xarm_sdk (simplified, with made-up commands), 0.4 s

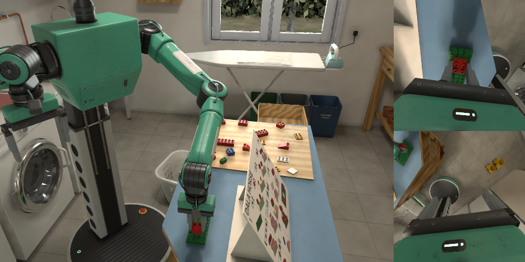R 445 -370 412, 0 0 -100, 0 -100 0, 110. L 650 -47 43, -1 1 -100, -82 -57 1, 31. Base. Camera 1193 -569 840, -62 60 -50, 71 71 -2
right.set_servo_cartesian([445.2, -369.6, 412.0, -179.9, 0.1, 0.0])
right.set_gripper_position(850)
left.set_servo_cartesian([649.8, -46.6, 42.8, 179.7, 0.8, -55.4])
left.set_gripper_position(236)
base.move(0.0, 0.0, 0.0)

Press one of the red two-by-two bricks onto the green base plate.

right.set_servo_cartesian([445.1, -369.2, 412.2, -180.0, 0.1, 0.0])
left.set_servo_cartesian([652.9, -50.0, 32.0, 179.7, 0.9, -55.5])
left.set_gripper_position(0)
base.move(0.0, 0.1, 0.0)
